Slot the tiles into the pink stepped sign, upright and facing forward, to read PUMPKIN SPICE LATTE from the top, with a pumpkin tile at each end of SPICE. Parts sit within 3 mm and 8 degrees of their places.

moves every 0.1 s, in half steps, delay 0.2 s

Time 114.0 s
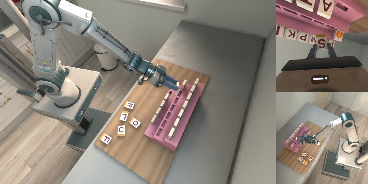C556 R535645348582543462531522592035e431553364

R509522503517522487500
R503516499511514493500
R501510498506506496500
R501504498503502499500
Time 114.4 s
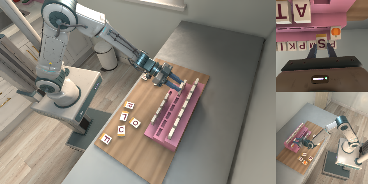C556 R538650349578542453551502586035e437558366

hold
hold
hold
hold
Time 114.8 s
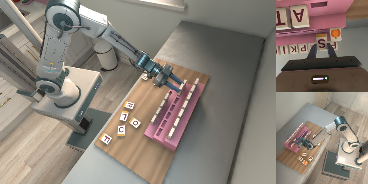C556 R538651348577542452553500585035e438558366

R500504500
R499508502
R499512502497502501500
R501512503
R501512503
R501510503
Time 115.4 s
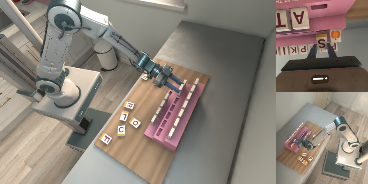C556 R538653349577542451553501585035e439559367

R499512502
R500512500
R500514500
R499512497
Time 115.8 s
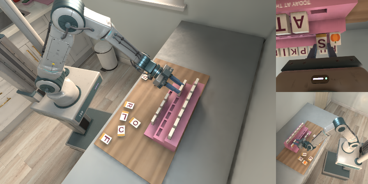C556 R538655349577542451553501585035e441561367

R498510499
hold
hold
hold
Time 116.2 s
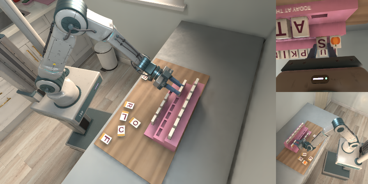C556 R538657349577542451553501585035e442562367

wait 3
R499500497
hold
hold
R499500497500500500510
R499500497500500500505
hold
R500502500
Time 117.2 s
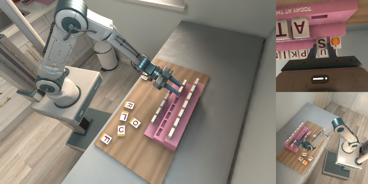C556 R538657349577541451553501585041e442561367

R498500499
R490494503502500501500
R482490508
R476486515
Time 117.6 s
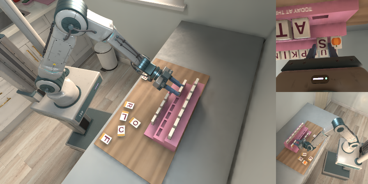C556 R537657349577542451553501585040e441561367

R474488518511500500500
R472492524536504496500
R466498530562508493500
R459504538579512494500
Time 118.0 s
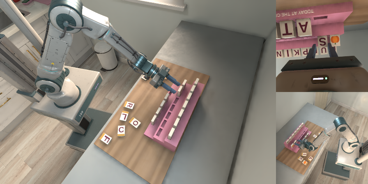C556 R533655352577544454553496585040e436557366

R454510545585516499507
R450514550587520502500
R447516551585522505500
R447518551582524508500
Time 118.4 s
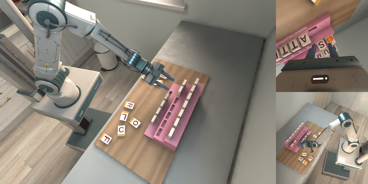C556 R524656360575561475560452564047e427551358

R447518551581524512500e476496432
R447520553581526519500e485506418
R447522551579528522500e492518404
R449524554578530524500e500532394
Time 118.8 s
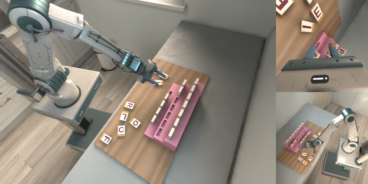C556 R514660371570572502570431517047e422549346

R448524556577530528500e506548383
R449524554576532532500
R450524550572532537500
R458526544565528536500
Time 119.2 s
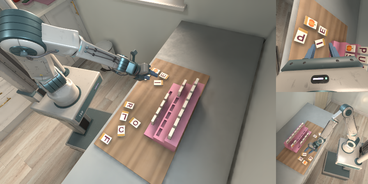C556 R503665382560575528580449467047e422557325

R468524535555524535500
R482520521541518528500
R490514511525512520500
R496508505512506509500
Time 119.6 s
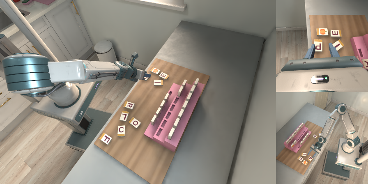C556 R495670390549572549577490437047e426572307

hold
R500500500502500501500
hold
hold
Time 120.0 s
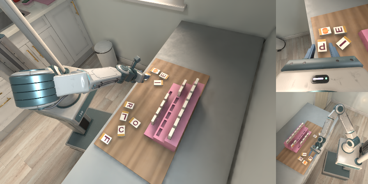C556 R494671391547570553575500434047e426574305

hold
R498520499498498499500
R498538499
R501540498500498500500
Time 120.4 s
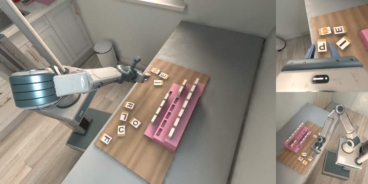C556 R494672391547571553575500434047e427575305

R501526498
R498514499
hold
R500500500
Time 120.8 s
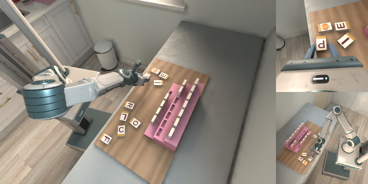C556 R494678391546571554576500435047e430583301

R500498500500500500479
hold
R500500500
hold
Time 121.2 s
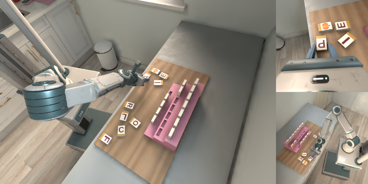C556 R494678391546571554576500435035e430583301

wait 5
R502500501
hold
hold
hold
R500476500498498499500
R500450500493496495500
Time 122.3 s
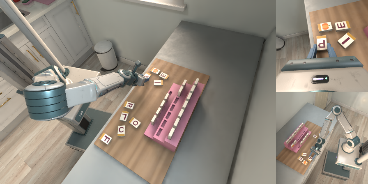C556 R494679391546571554576500435035e430583301

R505426493481490487500
R511418483467486480500
R522412470456480475500
R528414463450476473500
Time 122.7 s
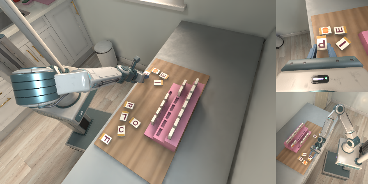C556 R495668390548572550579490439035e422563315

R537416452446472474500
R543420441441470474500
R544424437441468476500
R544432437439470480500
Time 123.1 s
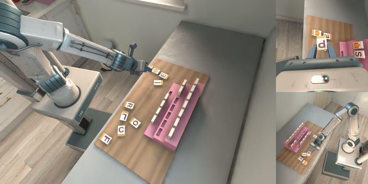C556 R501651381554578532583457463035e407543346

R549442430438468484500
R552448427435466487500
R555460420429466491500
R557468419425464494500
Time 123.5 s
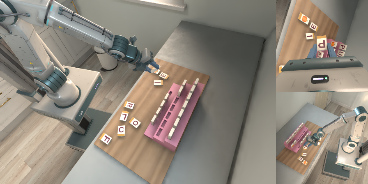C556 R511637368560579511579439506035e403540359

R559486419423462500500
R560504417422462504500
R553536424424462509500
R547562436429466513500
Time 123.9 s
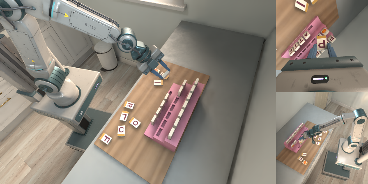C556 R522631352562577486570454555035e411543363

R533576457444474514500e577540547
R520578475462482512500e566540552
R509566488478488509500e549534547
R503550497487492506500e534526540
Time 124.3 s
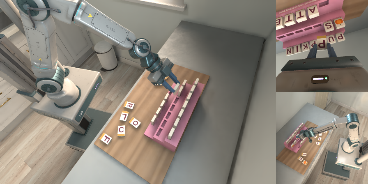C556 R530643340561572466557490581035e425550372

R500530500492496504500e520516526
R499516497e511508517
R498508499e506504506
Re502502501
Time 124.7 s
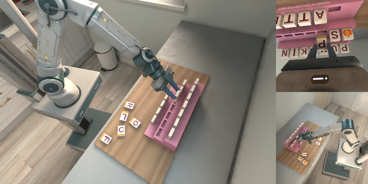C556 R531651339560571462553500585035e430553378

hold
hold
hold
R502504501
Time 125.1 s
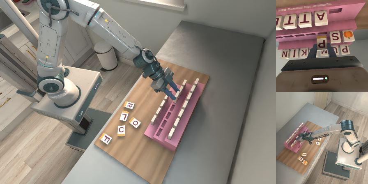C556 R531652339559571463553500585035e430554378

R501508503
R502510505
R501512504
R501512503
R501512503
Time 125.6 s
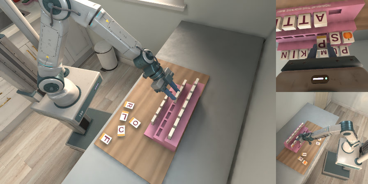C556 R531654340559571463553500585035e431555380

R500510500
R500512500
R500514500
R500512500
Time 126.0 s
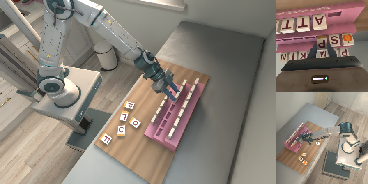C556 R531656340559571463553500585035e433557383

R500508500
hold
hold
R500502500500500500510
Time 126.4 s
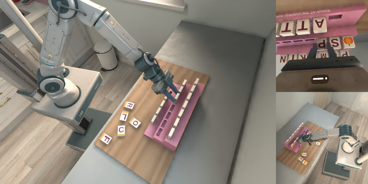C556 R531658340560571462553500585035e434558386

R499502497500500500505
R499500504
R494492506
R485482507
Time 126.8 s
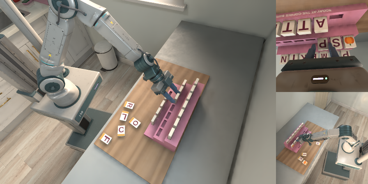C556 R531658340560571462553500585040e434558386

R480476510
R481478512501504503500
R485484512505516508500
R490490511512534515500
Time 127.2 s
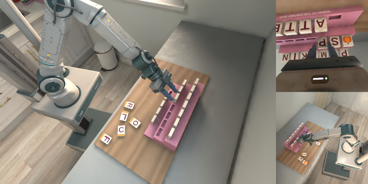C556 R528655342559571462553500585040e429554383

R487498519520554522500
R482506532529568525500
R479512541537578526500
R478514543541580523500
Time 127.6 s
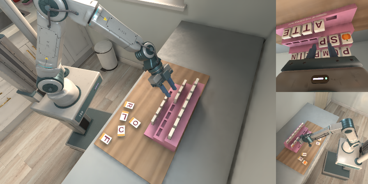C556 R525653345539581456575500566040e432554374

R478516543545582516500
R478518543545582510507
R477520545545582504500
R479522546546582497500e505502470
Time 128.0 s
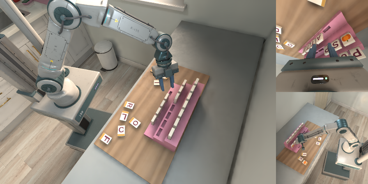C556 R521656354505595470599499516040e440560370

R479524546545584488500e488488468
R480524544542584483500
R480524544540582478500
R482524544536582472500
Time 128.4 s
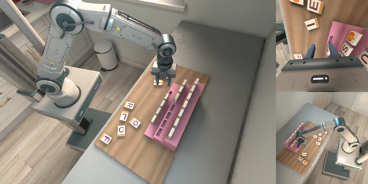C556 R517660364501600501591500459047e438558365

R482524543531580467500
R483524541526578463500
R485524537521578461500
R487524531514574462500
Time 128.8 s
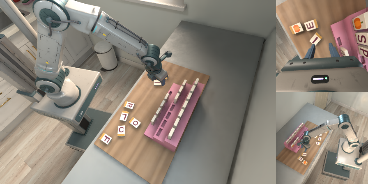C556 R513665373527595517554500416047e429552365

R491522524508566465500
R494518517505556470500
R495514507500542477500
R499508504500528483500
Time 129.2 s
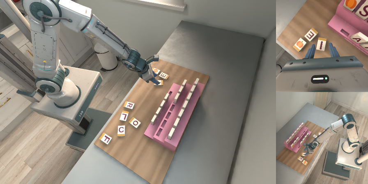C556 R511670379556583504507500400047e427550367

R499504502
hold
hold
hold
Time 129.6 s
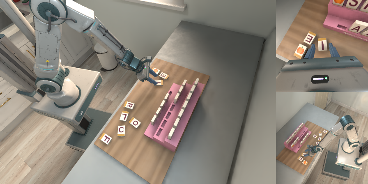C556 R510671380564577494490500400047e428551369

R503518499
R501536496500498500500
R501538496
R499526497
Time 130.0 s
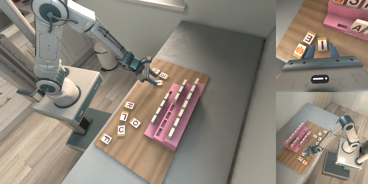C556 R511675379564577494491500400047e432553368

R499512502
R500506500
hold
R498500499498500499479
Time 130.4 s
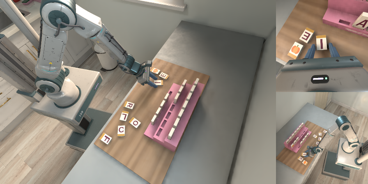C556 R511679379564577495491500400047e435556367

hold
R500500500500500500500
hold
hold
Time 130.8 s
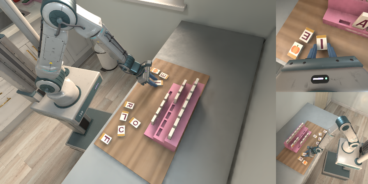C556 R510679379564577494491500400035e435556367

hold
R500474500498496499500
R501446498492490499500
R502420490478478501500
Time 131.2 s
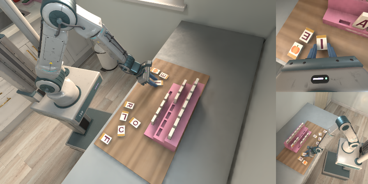C556 R511677379564577495492499400035e434555367

R504412482465464502500
R508412473456454503500
R510418465454452503500
R512430462454454503500
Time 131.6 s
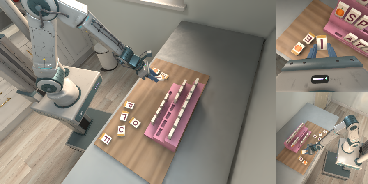C556 R511660376564576493515478403035e419547374

R512440460456458503500
R514442454452454504500
R518438445445448506500
R518440432437442509500e485496507
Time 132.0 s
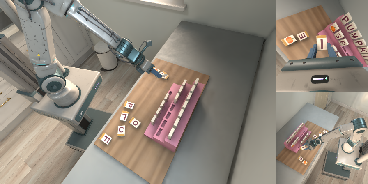C556 R514647368565575490544452425035e410545383

R520444428433440510500e492496493
R520452426430440511500
R521460431431440513500
R521472431431442515500
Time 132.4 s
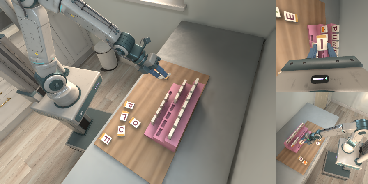C556 R518635354565574483570433477035e408544383

R521482431430442517500
R519500435427444518500
R520514439427446520500
R517538447430450522500
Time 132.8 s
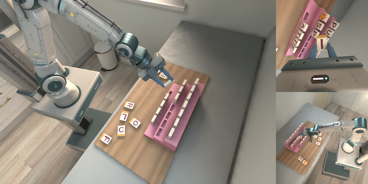C556 R522632341565571473575447540035e412545381

R514556454435454521500
R510570467447462517500
R507570479459472513500
R502558490473484509500
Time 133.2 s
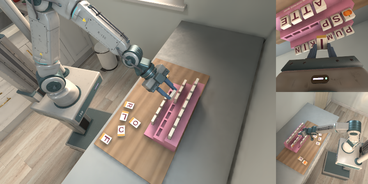C556 R525642331565567463560485579035e423550384

R499544496483490507500
R498526499490494503500
R501514498
hold
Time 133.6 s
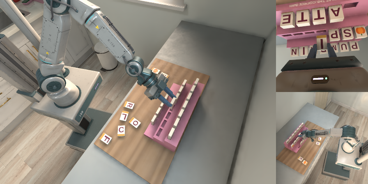C556 R525651330565564460553500585035e430557390

R500502500
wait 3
R500502500
R502506501499500502500
R502510501
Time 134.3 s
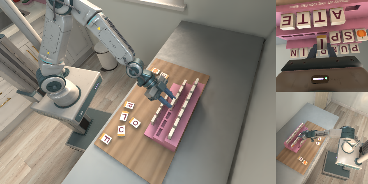C556 R525652330565564460553500585035e431557390

R503510503
R501512503
R499512502
R498514499
